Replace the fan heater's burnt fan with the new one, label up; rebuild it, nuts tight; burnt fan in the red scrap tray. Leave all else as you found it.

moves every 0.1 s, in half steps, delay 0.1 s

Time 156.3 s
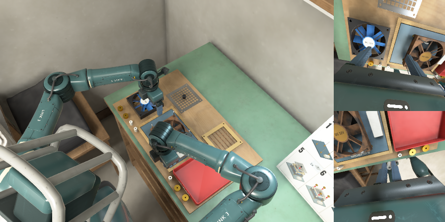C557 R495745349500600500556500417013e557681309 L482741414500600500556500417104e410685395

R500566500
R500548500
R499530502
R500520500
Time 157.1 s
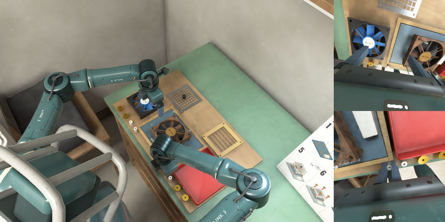C557 R495760349500600500556500417013e556688310 L482741414500600500556500417110e410685395

hold
hold
hold
R500500500
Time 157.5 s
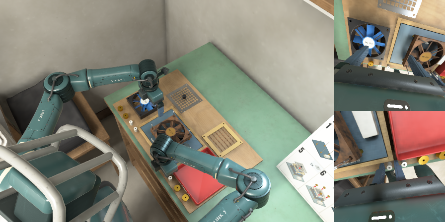C557 R495760349500600500556500417026e556688310 L482741414500600500556500417110e410685395

hold
R500492500
R500476500
R500450500
R500420500
R508404510498500499500
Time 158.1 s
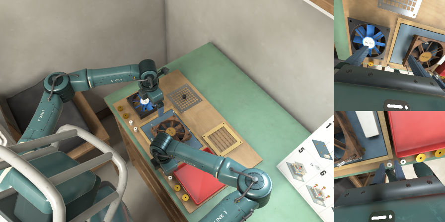C557 R495752349500600500556500417026e557683309 L482741414500600500556500417110e410685395

R524404526493500496500
R544426547490500494490
R560458566485500491500
R566490572483500490500
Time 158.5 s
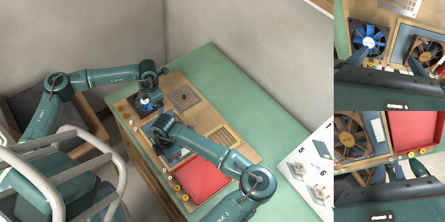C557 R503734358505600493556492418016e555675310 L482741414500600500556500417110e410685395

R560510566486500492500
R542524546491500492500
R522532525496500495500
R507528509
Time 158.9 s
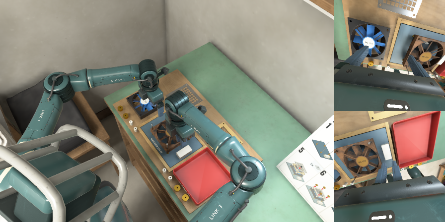C557 R512737369509598485555483419016e550677315 L482741414500600500556500417110e410685395

R503516502
hold
hold
hold
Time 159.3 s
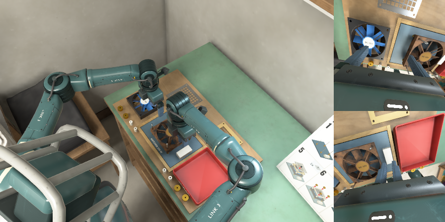C557 R513740369510598486555483419016e550678316 L482741414500600500556500417110e410685395

hold
R500506500 L500508500
R500516500 L500516500e500502500
R500530500 L499528497e502508501
R499540502 L499534497e502514501
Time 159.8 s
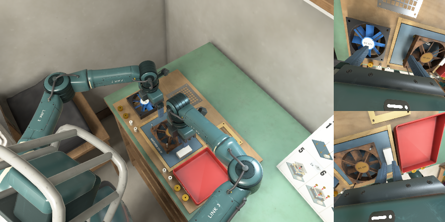C557 R513743369509599486555483419016e550679316 L482744414500600500556500417110e410685395

R499540502 L498536499e500512500
R500534500 L500530500e498510499
R500524500 L500522500
R500518500 L501518498
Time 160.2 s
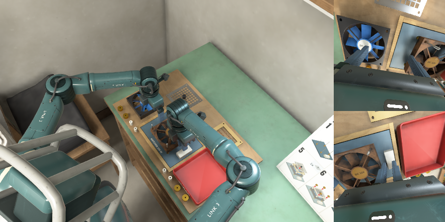C557 R513750369510598486555483419016e550683316 L482751414500600500556500417110e410688395

R497510505 L504510498
R495504509 L505504491
R492500509 L506500490
R493498508 L506500490
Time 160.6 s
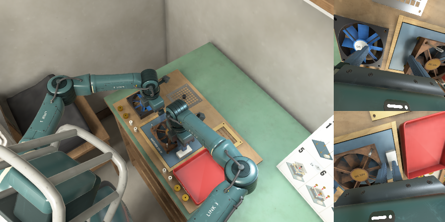C557 R512752370510598485555482419015e549684318 L483752413500600501557501418109e411689395

R495498509
L506500490
hold
R494498506
hold
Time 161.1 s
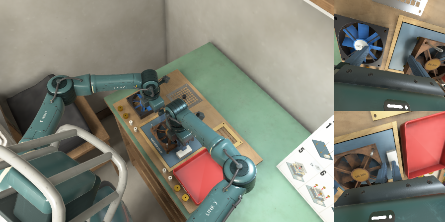C557 R512752371510598485555481419015e548684318 L483752413499600501557501418109e411688395

L508500491497502498500
hold
hold
R494490506 L506490490
R494476506 L506478490
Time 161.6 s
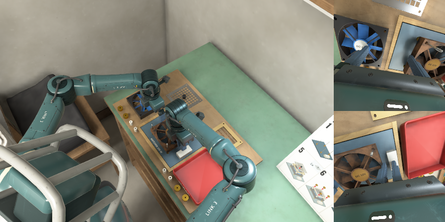C557 R512751371510598484555481419015e548684318 L483752413499600501557501418109e411688395

R494456506 L506458490
R494442506 L506444490
R496436507 L506436490
R496436507 L508436491
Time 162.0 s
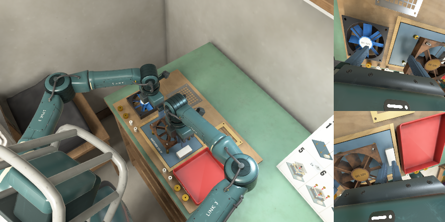C557 R512741371510598485555481419015e548679317 L483742413499600501557501418109e410684395

R497442505503500502500 L508444491
R495454504 L506456490
R494472506 L506472490
R494488506502500501500
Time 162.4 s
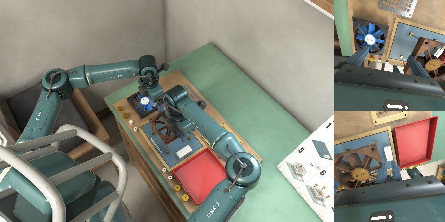C557 R512732371510598485556482419015e548675317 L483733413499600501557501418109e410680395

hold
hold
hold
R501498494e508492491 L514498480
R512498479 L523498465
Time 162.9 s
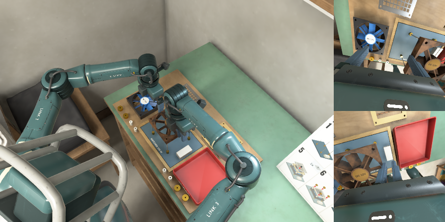C557 R512732370511598485556481419015e549674316 L483733413499600501557501418109e411680395

R527496455 L538498441
R541498436 L551496419
R550498420 L559496405
R554498413 L564498396497502498500
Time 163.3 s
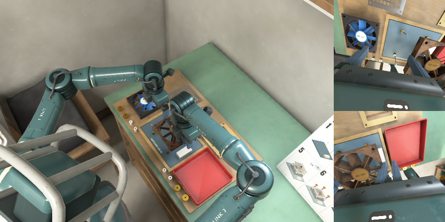C557 R520732359511598485556482419015e559673304 L490733401499600501557501418109e418679393

R556498410 L564498394
R556498410 L564498394
R554504413 L562504397
R550516420 L557516404
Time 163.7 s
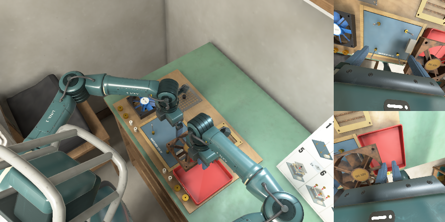C557 R533732336510598485556482419015e570675283 L504733379499600501557502418109e431679389

R537540443e521514426 L545540424
R523558465e510522460 L531558449
R508552486e505522484 L516554470
R500538500 L509538482
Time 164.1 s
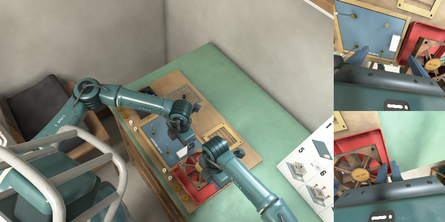C557 R539741327510598485556482419015e573679272 L510742369499600501557502418109e438683385

R497518505 L504518489
L506504490
hold
hold
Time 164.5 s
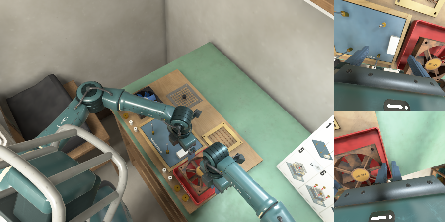C557 R539745326510598485556482419015e573680272 L510746369499600501557502418109e438685385

hold
R494512506503504499500 L505510491497504498500
R492524505 L505524491497506498500
R492532505503504502500 L505532491
R494534506 L505534491497504498500
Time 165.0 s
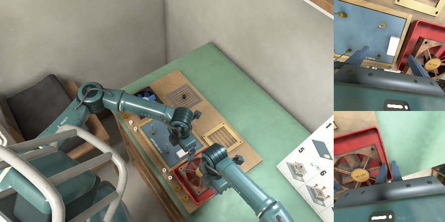C557 R539749326510598484554481418015e573682272 L510749369499600501555501417109e439687385

R496534507 L504534489
R498532508 L504530489
R496522507 L506522490
R496512507 L506514490
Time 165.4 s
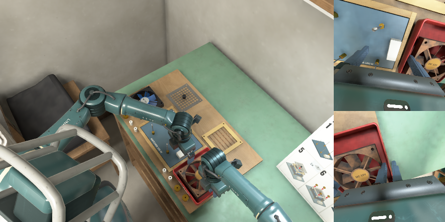C557 R539756326510598484554482418015e573685273 L510756369499600501555501416109e439691385

R496504507 L504506489
hold
hold
R500502504 L502502492
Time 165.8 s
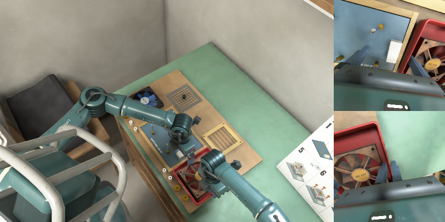C557 R539757326509598485554482418015e573685273 L511757369499600501555501416109e439691385

R502502501 L500502496
R503502499 L499500497
R504502498 L498500499
L497500501
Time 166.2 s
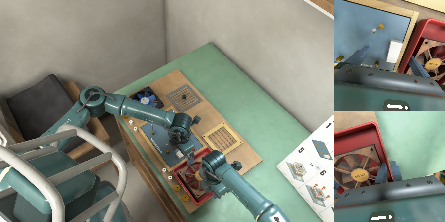C557 R539757326509599485554483418016e573685272 L510757369500600500555500416110e438691385

R501500498 L498498499
R500486500 L500484500
R500466500 L500466500
R499436502 L498434503
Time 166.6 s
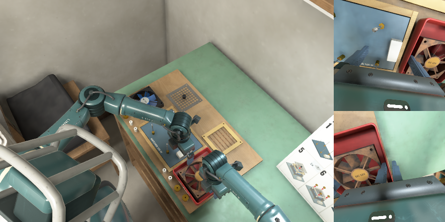C557 R539754325509599486554483417016e573684271 L510754369500600500554500416110e438690385

R493414508e497460501 L495410509
R482412526502500501500 L483410529
R467426550502500501540 L465428554500500500460
R452454576503500502540 L450456580500498500460
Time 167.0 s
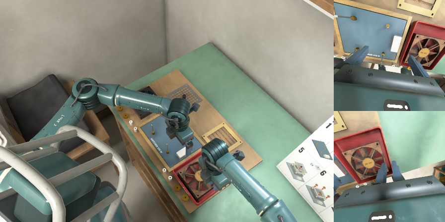C557 R536736331509599487554484417016e572676276 L506736375500600500554500416109e433681388

R440480592505498503540 L442482593500498500460
R437496597504498505540 L438496600499500502460
R437500597504500505540 L438500600499500502460
R436502599507500504540 L438502600500500500460
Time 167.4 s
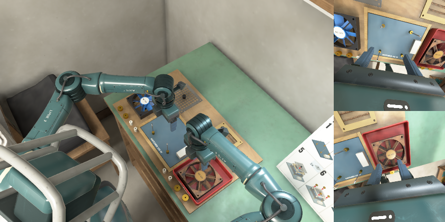C557 R523734351506599490555488417053e564675297 L493734396500600499555499416073e419680393

R436502599507500504540e445500584 L437502602502498501460
R436500599507500504540e438498580 L437500602502498501460
R438500600507498504540 L438500600502500501461
R438502600507498504500 L436502599500500500500
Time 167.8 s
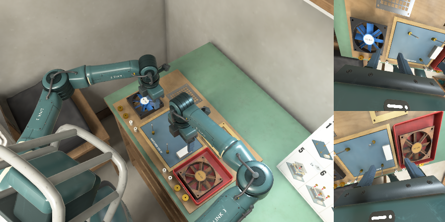C557 R508733375503600494556493417093e550675315 L478734420500600500555500417033e409681395

R439502599507500504500 L436500599500498500500
R440504597508500502500 L438500600
R442508593508500502500 L441506595
R454530577507500504500 L452528576
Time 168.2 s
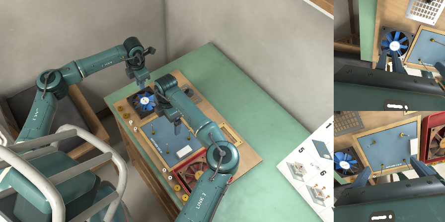C557 R496734393501600498556497417110e531678329 L466735439500600499556499417016e405682396

R467550555 L464548556
R487552530 L483550529
R497540512 L496540511
R502522501503500499500 L502522501
